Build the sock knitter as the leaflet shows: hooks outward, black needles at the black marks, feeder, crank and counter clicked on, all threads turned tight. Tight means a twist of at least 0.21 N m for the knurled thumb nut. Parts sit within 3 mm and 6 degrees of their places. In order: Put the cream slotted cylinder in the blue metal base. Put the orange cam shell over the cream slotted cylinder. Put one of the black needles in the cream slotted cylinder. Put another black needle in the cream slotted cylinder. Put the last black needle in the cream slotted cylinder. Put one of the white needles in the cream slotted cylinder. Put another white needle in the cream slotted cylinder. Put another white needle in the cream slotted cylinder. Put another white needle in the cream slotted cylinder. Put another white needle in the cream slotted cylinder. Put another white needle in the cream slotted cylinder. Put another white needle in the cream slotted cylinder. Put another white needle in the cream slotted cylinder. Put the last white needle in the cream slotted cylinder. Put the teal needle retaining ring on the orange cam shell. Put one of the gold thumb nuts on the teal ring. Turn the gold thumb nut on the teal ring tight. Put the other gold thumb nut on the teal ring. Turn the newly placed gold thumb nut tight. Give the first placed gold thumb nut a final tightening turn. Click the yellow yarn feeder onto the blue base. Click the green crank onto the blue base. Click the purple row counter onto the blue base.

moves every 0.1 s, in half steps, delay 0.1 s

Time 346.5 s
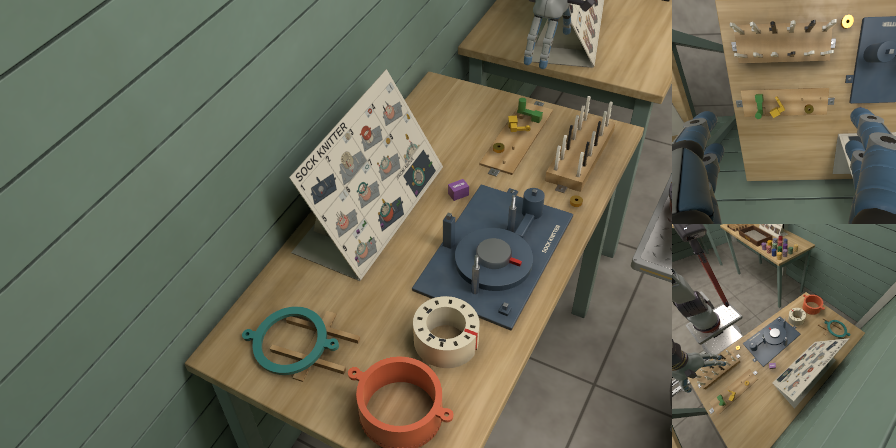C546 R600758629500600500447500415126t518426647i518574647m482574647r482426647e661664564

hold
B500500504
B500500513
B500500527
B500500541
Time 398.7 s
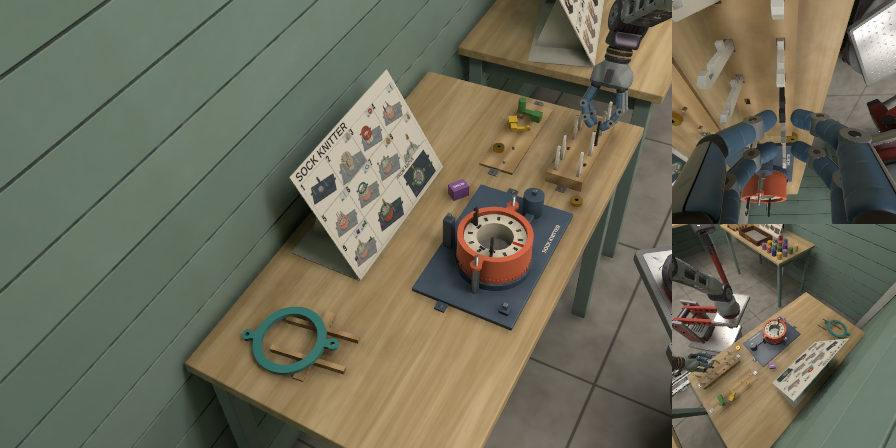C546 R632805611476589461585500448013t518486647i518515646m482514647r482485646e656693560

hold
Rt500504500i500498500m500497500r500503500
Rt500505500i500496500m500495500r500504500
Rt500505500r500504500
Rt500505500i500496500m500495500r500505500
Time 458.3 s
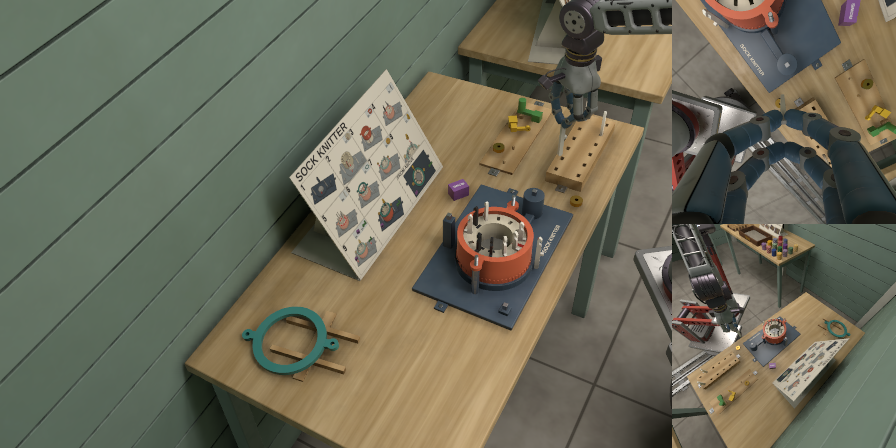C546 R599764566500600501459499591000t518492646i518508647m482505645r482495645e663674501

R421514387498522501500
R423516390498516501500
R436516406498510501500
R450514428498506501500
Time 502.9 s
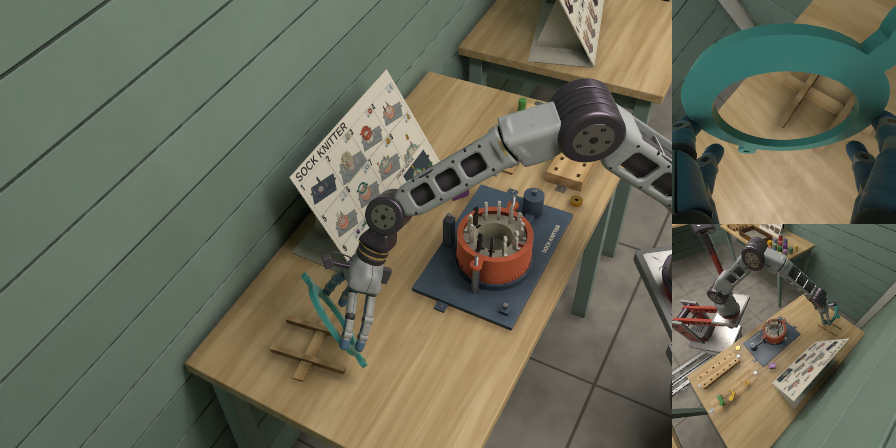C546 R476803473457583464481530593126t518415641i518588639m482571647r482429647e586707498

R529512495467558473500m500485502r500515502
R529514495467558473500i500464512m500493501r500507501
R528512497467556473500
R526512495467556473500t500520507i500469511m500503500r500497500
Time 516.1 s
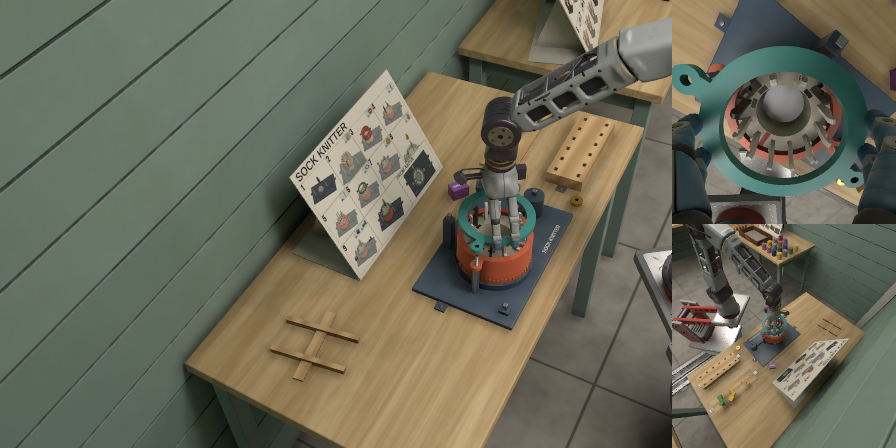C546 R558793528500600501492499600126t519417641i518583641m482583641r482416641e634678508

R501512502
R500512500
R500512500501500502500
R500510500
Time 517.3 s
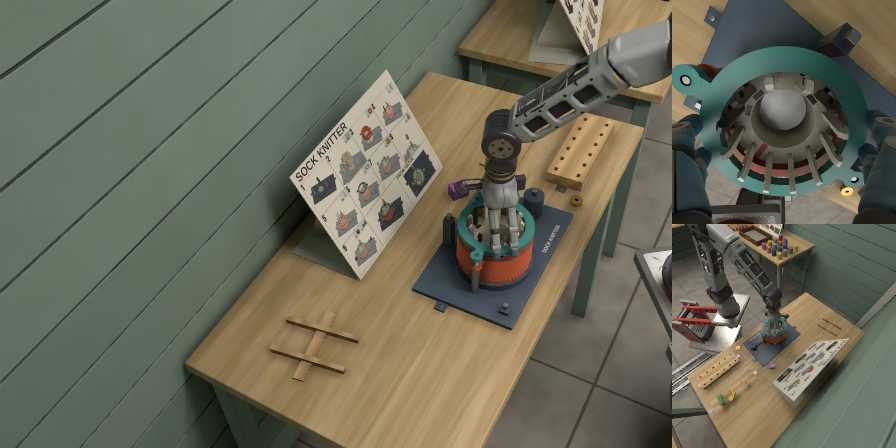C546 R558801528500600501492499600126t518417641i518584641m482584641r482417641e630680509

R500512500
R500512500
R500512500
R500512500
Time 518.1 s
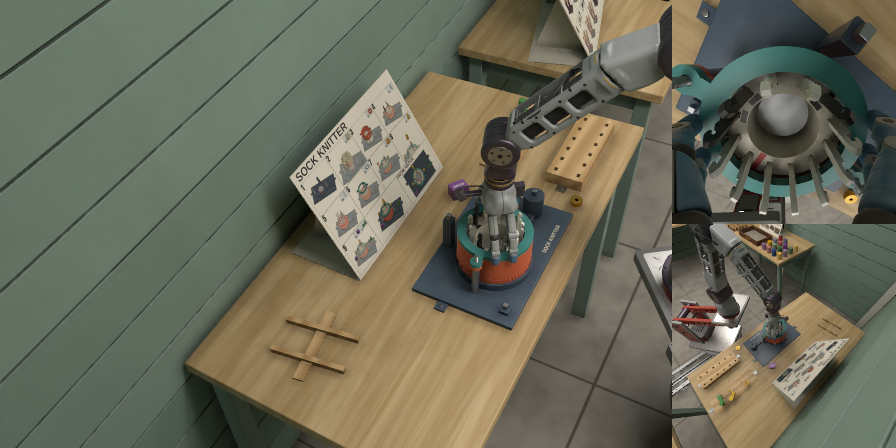C546 R558805528499600501492499600126t518417641i518584641m482584641r482416641e627680509

hold
R500500500
hold
hold
hold
R500500500
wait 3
Rt499519507i501478508m501475509r501524508
R500502500t500508503i500490504m500489504r500510504
R500504500t500499500i500501500m500501500r500499500
hold
Rt500499500i500500499m500501500r500499500
Rt500500499i500500499m500500499r500500499
Rt500499498i500501498m500501498r500499498
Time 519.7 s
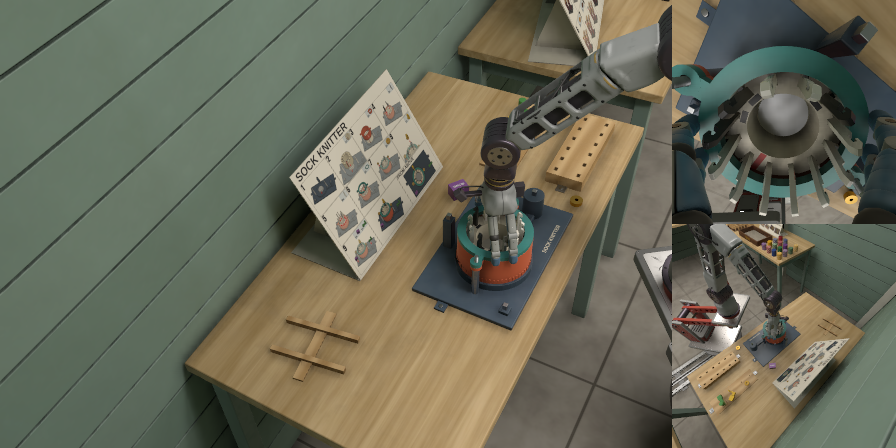C546 R558805528499600501492499600126t518414640i518586639m482586640r482414640e627680510

Rt500495495i500506496m500505495r500495495
Rt500491493i500509494m500509493r500491493
Rt500494496i500506496m500507496r500493496
Rm500503498r500497498
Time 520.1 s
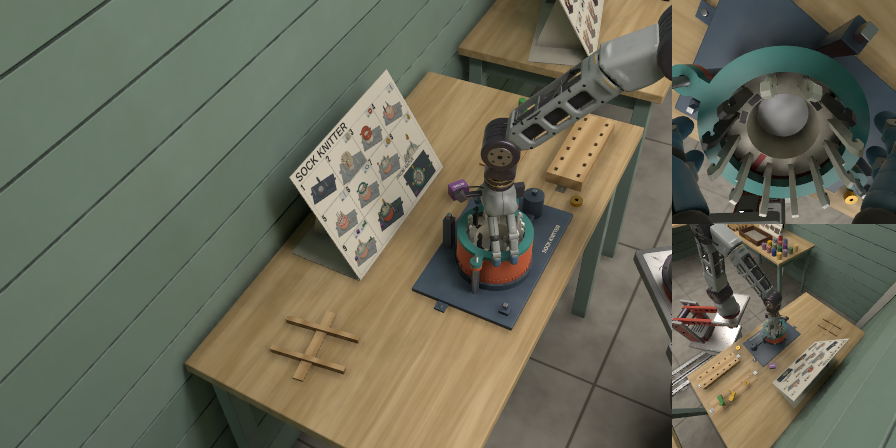C546 R558805528500600501492499600126t518407634i518593634m482593634r482408634e627681509

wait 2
R500490500
R500474500
R500462500
R500460500
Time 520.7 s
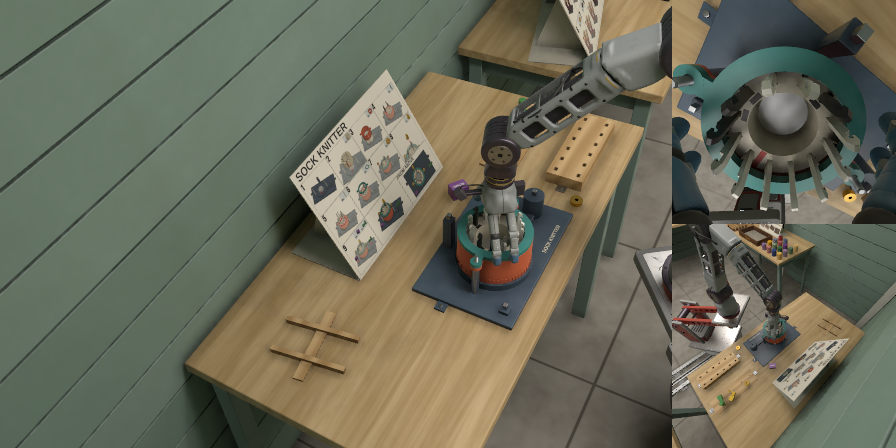C546 R558803528500600501492499600126t518407634i518593634m482593634r482408634e629680509

R500472500
R500488500
hold
hold
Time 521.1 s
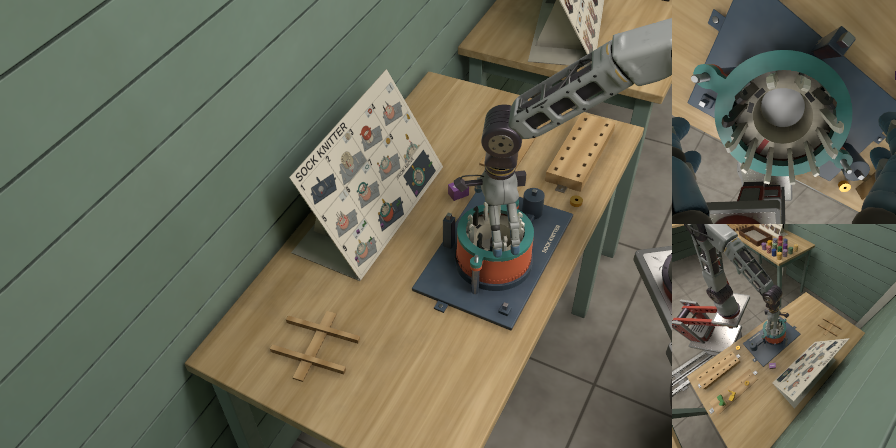C546 R558797528499600501492499600126t518407634i518593634m482593634r482408634e632679508

R502482506500498500500t500502502i500499501m500499501r500501501
R503466513500494500500t500505504i500495503m500495503r500504503
R506458531500488500500t500509506i500492506m500492506r500508506
R508466547499480498500t500511507i500489507m500490507r500510507
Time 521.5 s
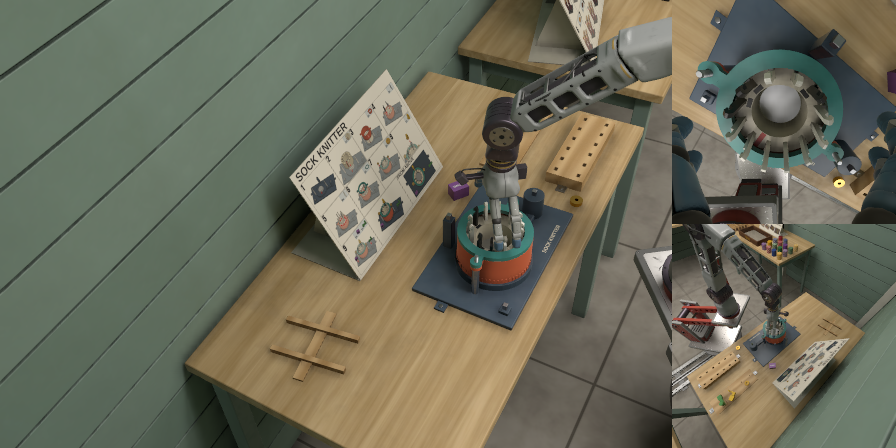C546 R558793530499600501490499599126t518410637i518591636m482591636r482410636e634678508

R511472567499470498500t500511507i500489508m500489508r500511508
R512482579500460500500t500510506i500489507m500488507r500511507
R515496589500448500500t500508504i500489505m500488505r500511505
R517506595502438499500t500507502i500489503m500488503r500512503
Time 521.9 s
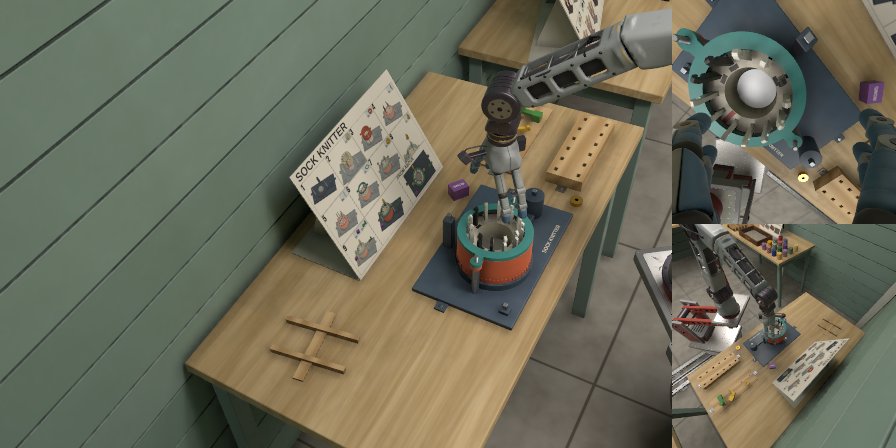C546 R560788544499600501467499594126t518423645i518578644m482578644r482422645e636678511

R517518598502432499500t500506501i500489501m500490501r500512501
R517522595500432500500t500505501i500490501m500491501r500510501
R517528595500432500500t500504500i500490500m500491500r500509500
R516530596500432500500t500505500i500490500m500490500r500509500
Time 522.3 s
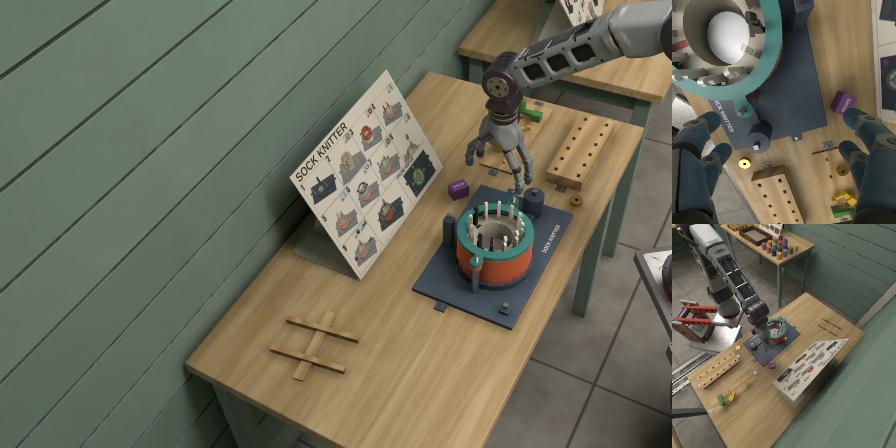C546 R564791563499600500428500569118t518431647i518565646m482565646r482436647e633680519

R517532595502430499500t500507500i500489500m500489500r500511500
R516532593502430499500t500509500i500489500m500489500r500511500
R518534592502432499500t500510500i500489500m500488500r500512500
R516538593500432500500t500509500i500488500m500488500r500511500
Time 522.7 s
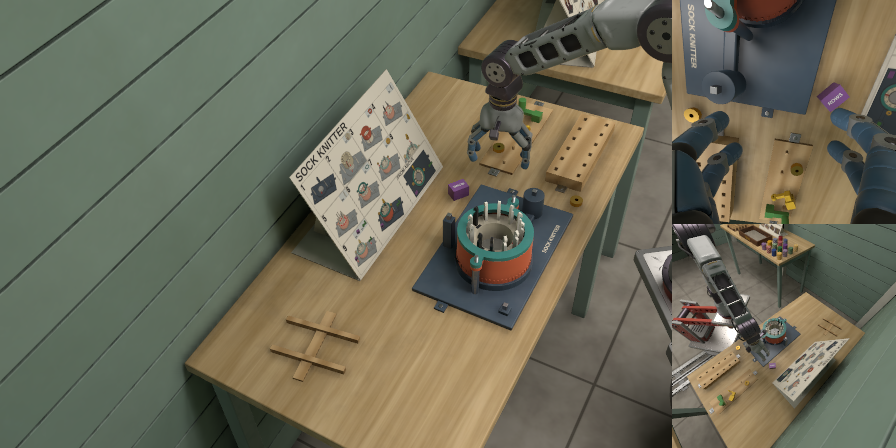C546 R567798583500600500404500527096t518440647i518552646m482552646r482448647e629684529

R516538593500432500500t500509500i500488500m500488500r500512500
R515540592501432502500t500509500i500488500m500488500r500512500
R515540589501440502500t500509500i500488500m500488500r500512500
R516540586501448502500t500509500i500488500m500488500r500512500
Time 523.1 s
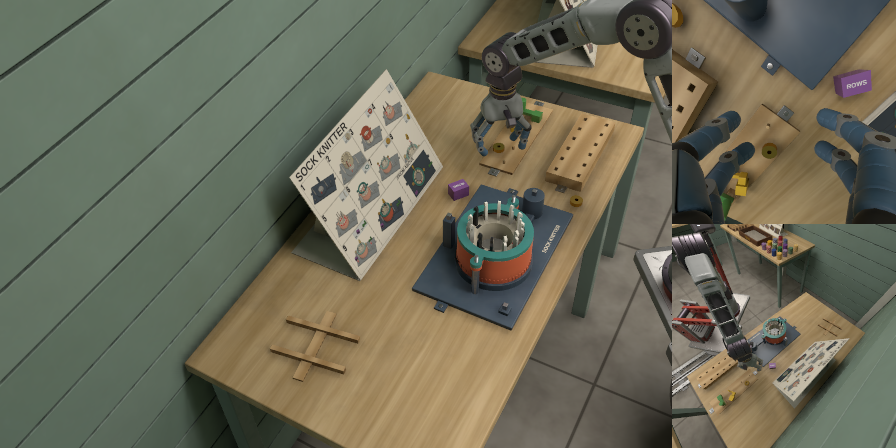C546 R571807604499600499403499476068t518453647i518537646m482537646r482464647e624692545

R513538580502460499500t500510500i500488500m500488500r500512500
R512534572502470499500t500510500i500488500m500488500r500512500
R511528557502480499500t500510500i500490500m500494500r500506500
R508522544t500510500i500495500m500495500r500505500
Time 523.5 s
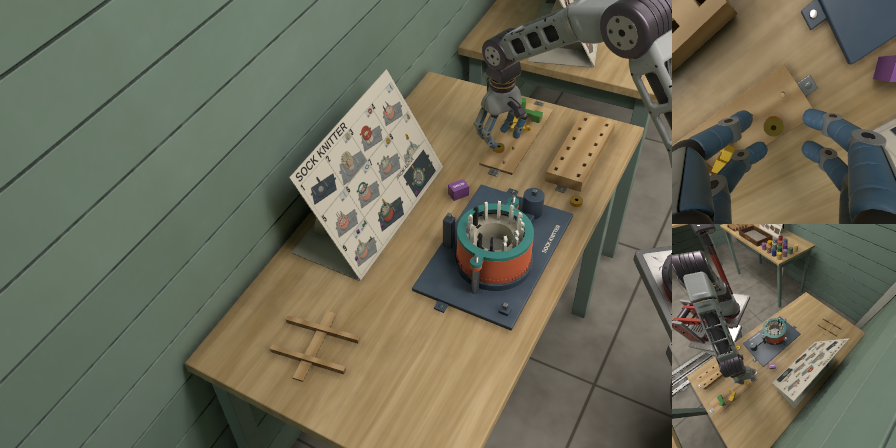C546 R573813617500600499410500455045t518463647i518525646m482525647r482476647e622698554

R504512525501496502500t500511500i500497500m500496500r500503500
Rt500511500m500497500
Rt500503499i500495499m500496499r500505499
Rt500507497i500488496m500487496r500513496
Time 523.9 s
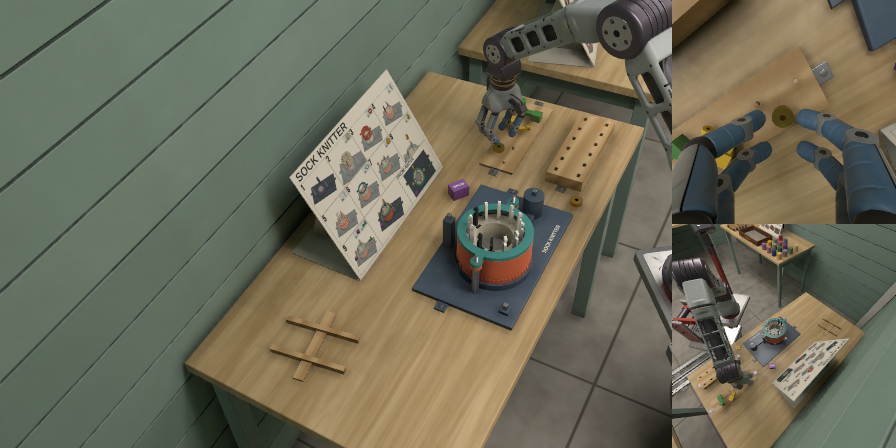C546 R574815622499600500412499453028t518476647i518520646m482520646r482479647e621702558

Rt500503500i500500501m500500501r500501500
R502508499500504500500t500505499i500496499m500496499r500504498
R502522499500510500500t500509498i500490496m500490496r500509496
R503536500500514500500t500500501i500504501m500504501r500495501
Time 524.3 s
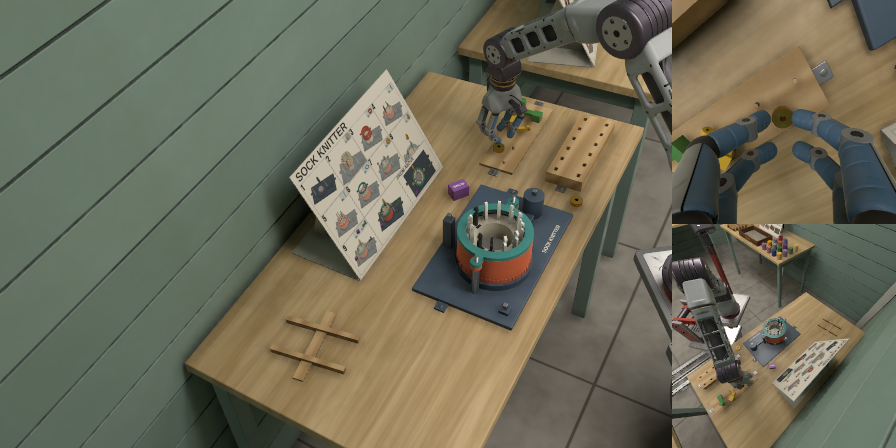C546 R574816622499600500411499454018t518481646i518515645m482515646r482485645e621702558

R503540500500516500500
R503538500500512500500
R500536500
R500526500
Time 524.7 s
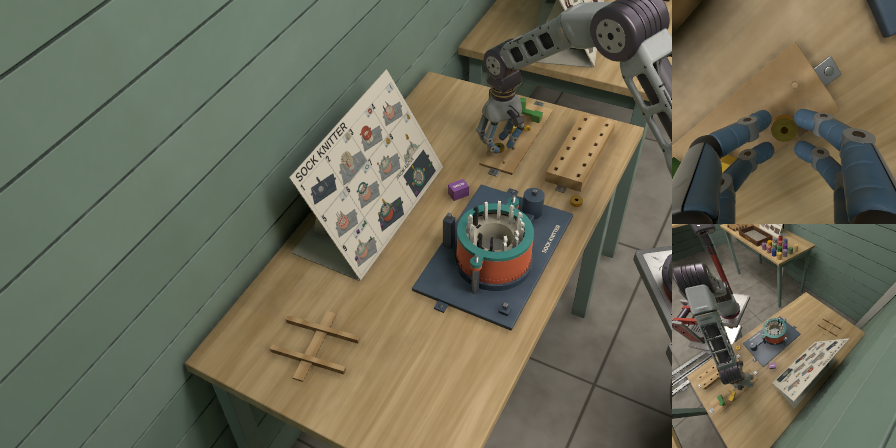C546 R574824622499600500407499463022t518481647i518519647m482519647r482481646e620705561

hold
R500502500
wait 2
Rt500502500i500498500m500498500r500501500
Rt500505500i500495500m500495500r500504500
Rt500505500
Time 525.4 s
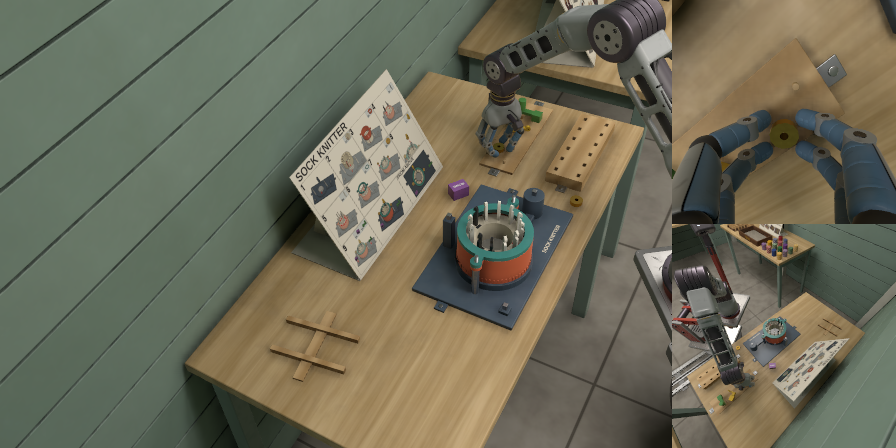C546 R574827622499600500407499463023t518481647i518519647m482519647r482480646e619706562

Rt500505500i500495500m500495500r500504500
Rt500505500i500495500m500495500r500504500
Rt500505500i500495500m500495500r500504500
Rt500505500i500495500m500494500r500504500
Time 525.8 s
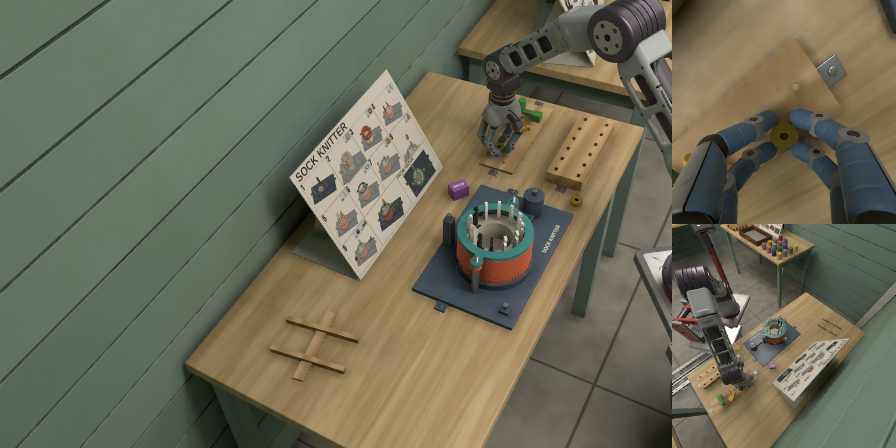C546 R574827622499600500407499463011t518487647i518514647m482514647r482485646e619706562

Rt500503500i500494500m500494500r500504500
Rt500500499i500499499m500499499r500504500
Rt500502499i500497499m500497499r500501500
Rt500507497i500492496m500492496r500507497
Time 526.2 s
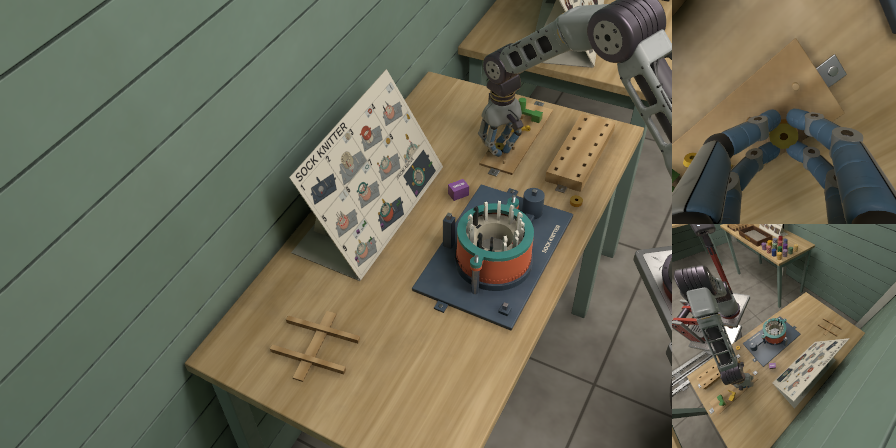C546 R574827622499600500407499463006t518489647i518511647m482510647r482488647e619706562

Rt500511496i500485494m500485494r500512495
R500498500t500513494i500482491m500482491r500516492
R500482497t500510495i500485493m500485493
R499464488500496500500t499510495i500486493m500486493r500513494
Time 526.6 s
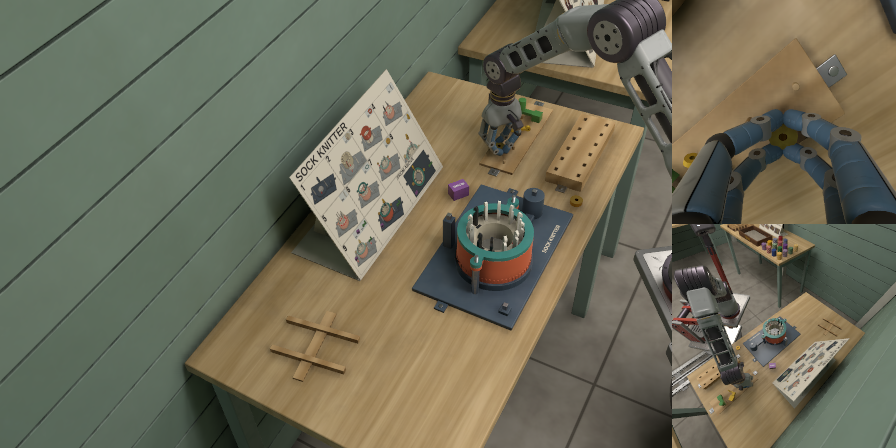C546 R574827622499600500407499463000t519493646i518506645m482505645r482492645e619706562

R497448460500484500500m500487494
R495444431500466500500
R495446411500442500500t499509496i500487494m500490495r500509496
R495452408500422500500t499510496i500486493m500488494r500511495
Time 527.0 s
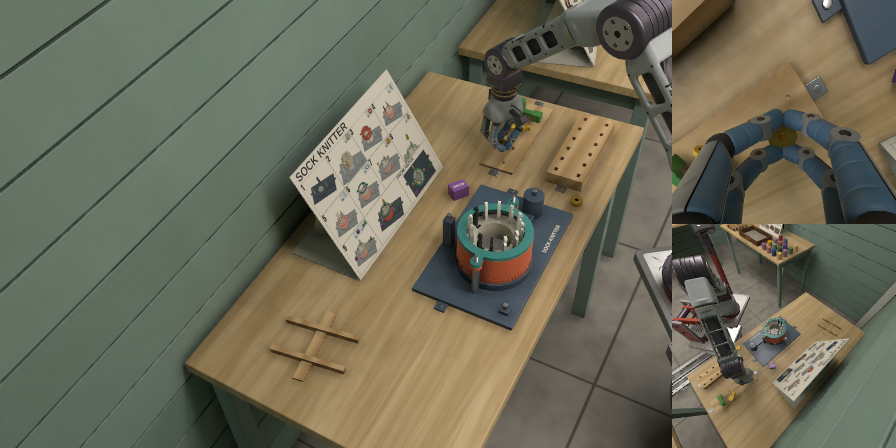C546 R573816612499600500415499448000t519494645i518506645m482503644r482493644e622696551

R495458408500410500500
R495460411499408498500
R495462411499408498500i500485493
R494460409499410498500
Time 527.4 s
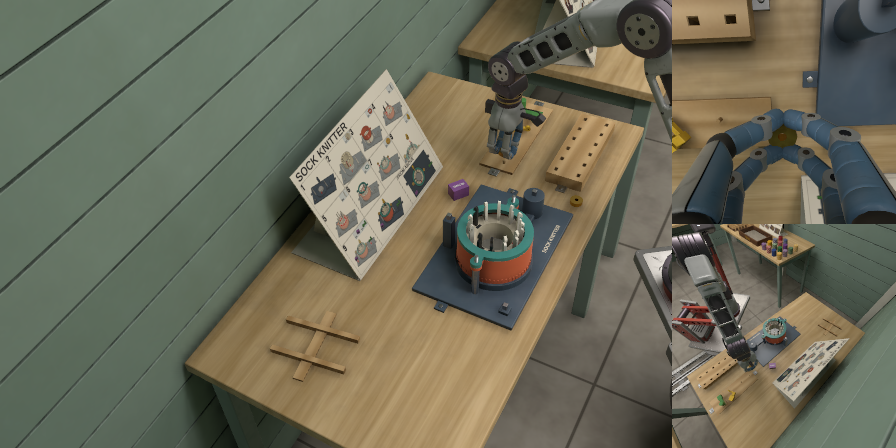C546 R573809596499600500454500411000t519494646i518506645m482503644r482493644e625690541

R494462409500410500500
R494464409498408501500
R496466410497408500500
R495466408499410498500
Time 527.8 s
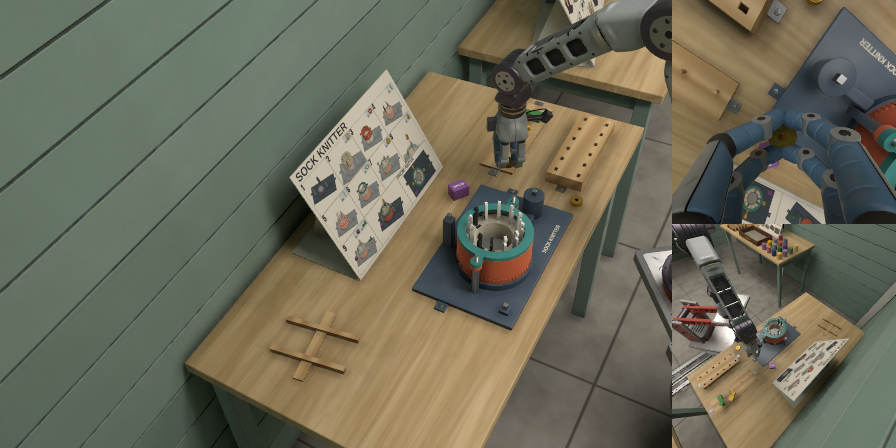C546 R572801577499600500516501401000t520494646i518506646m482503644r482493644e631683528

R494466404500416500500
R495468401498428501500
R496480412497450500500
R496492435499474498500
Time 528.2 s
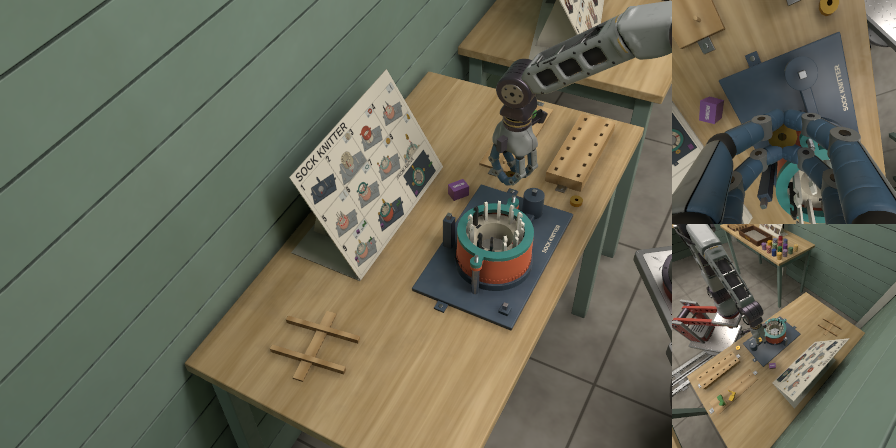C546 R571794558500600500568501427000t520494646i518506646m482503644r482493644e637678516

R497498467500490500500
R500500487t499508496i500487494m500491496r500509496
Rt499507497i500490496m500493497r500507498
hold
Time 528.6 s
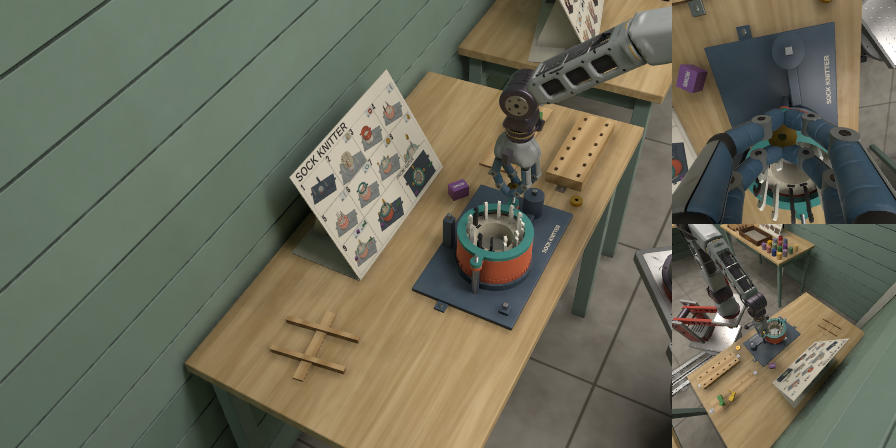C546 R570793549500600500576500436000t520494646i518506646m482503644r482493644e640677513

Rr500507497
Ri500489495
R500506500
R502510499
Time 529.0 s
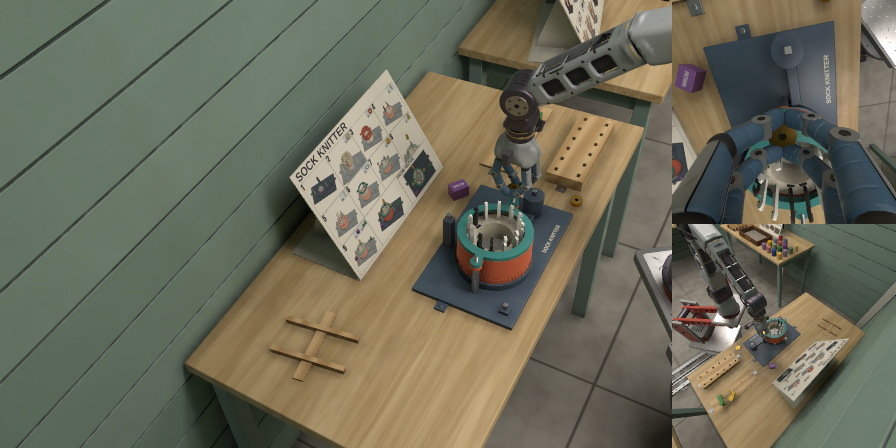C546 R570793549500600500576500435000t520494646i518507646m482503645r482493645e640677513

R502512499
R502510499
R500510500
R500510500
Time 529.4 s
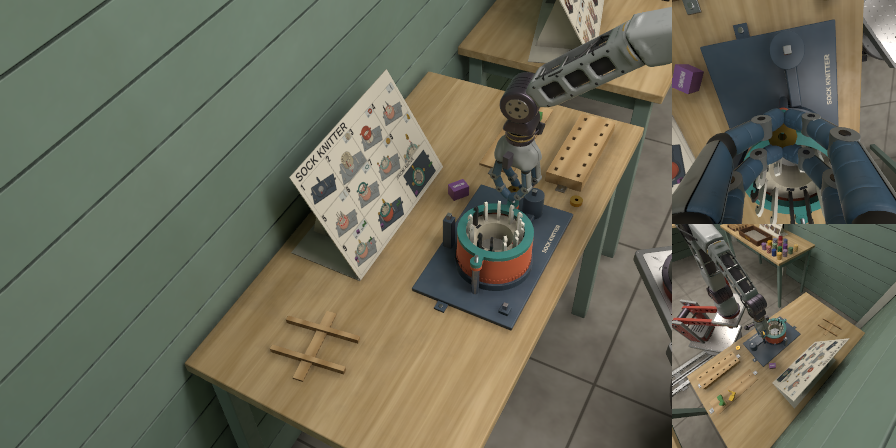C546 R571796549500600500576500435000t520494646i518507646m482503645r482493645e639677513

R500510500
R500510500
R500510500
R500512500
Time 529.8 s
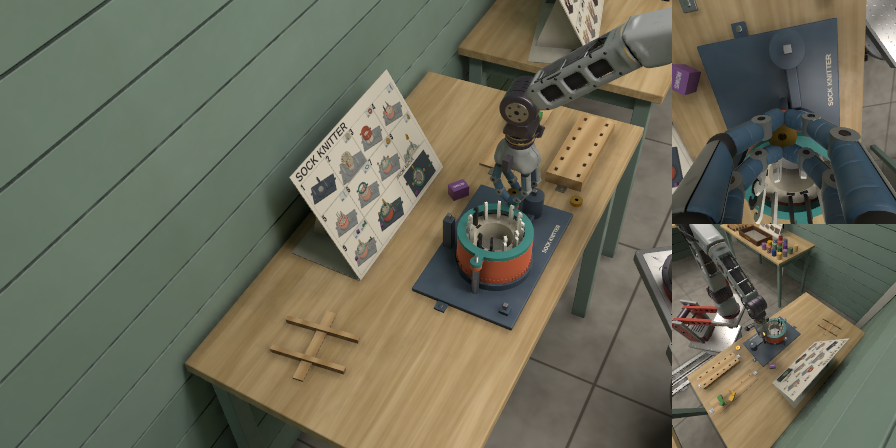C546 R571798549500600500576500435000t520494646i518507646m482503645r482493645e638678514

R500512500
R500508500
R500500500t499508496i500487494m500490495r500509496
Rt499509496m500489495r500510496
hold
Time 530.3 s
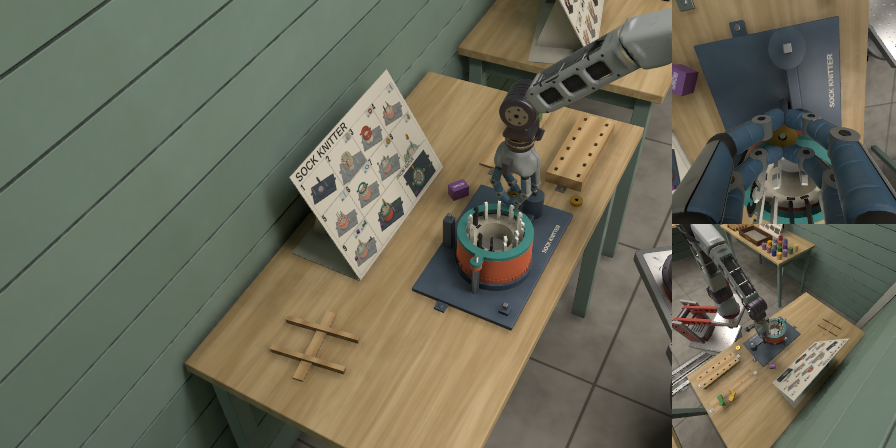C546 R571799549500600500576500435000t520494646i518506646m482503645r482493645e637678514

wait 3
R501500502500510500500t499507497i500489495m500492496r500508496
R501500502500526500500r500507497
R500500503498560501500r500508496
R498500501498594501500t499508496i500487494m500490495r500509496
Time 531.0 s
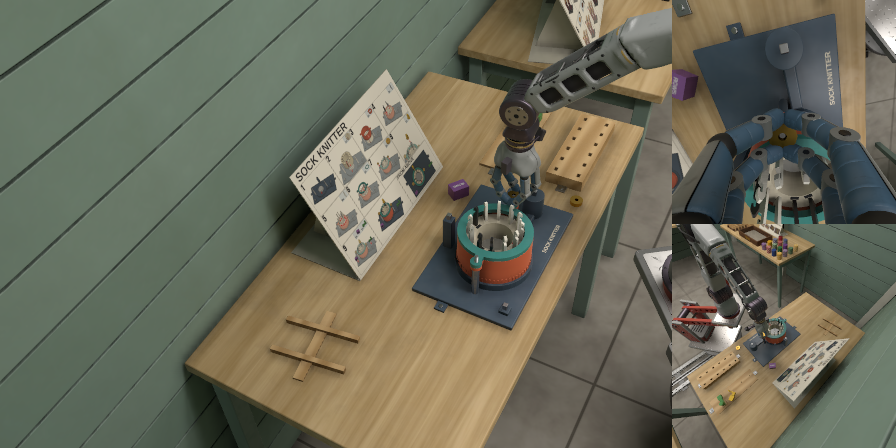C546 R571799549500600500571500430000t520494646i518506646m482503645r482493645e637678514

R501500502500614500500t499509496i500486494m500488494r500510495
R501500502500620500500t499510496r500511495
R501500502500620500500
R501500502500620500500i500485493
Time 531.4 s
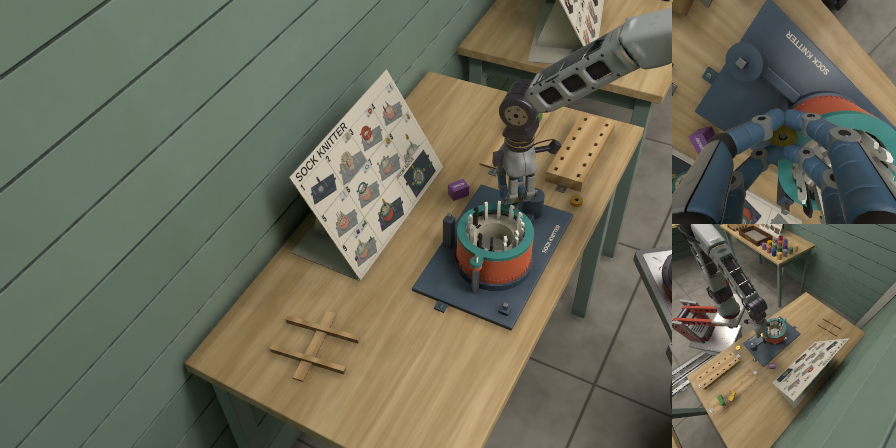C546 R570799549500600500507500400000t520494646i518506646m482504645r482494645e637678514

R501500502500620500500
R501500502501620502500
R503500500501620502500
R503500500500620500500
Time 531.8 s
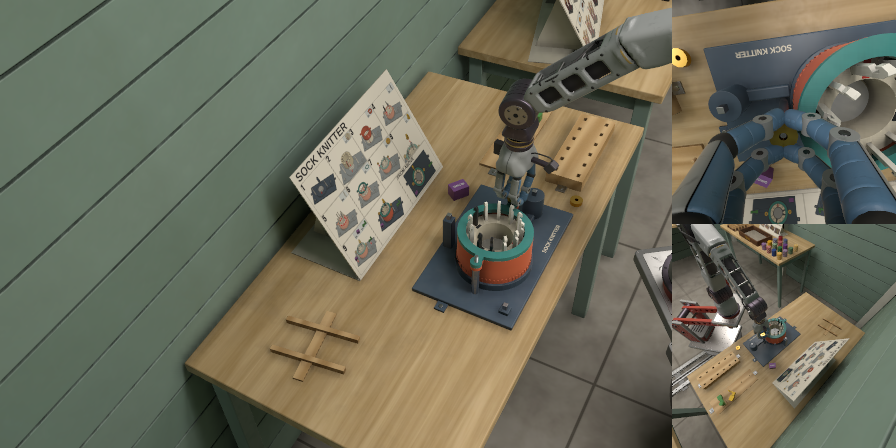C546 R570799549499600501424500435000t520496646i518506646m482504645r482494645e637678514

R503500500500620500500
R502500499500620500500
R502500499501620502500
R502500499500620500500
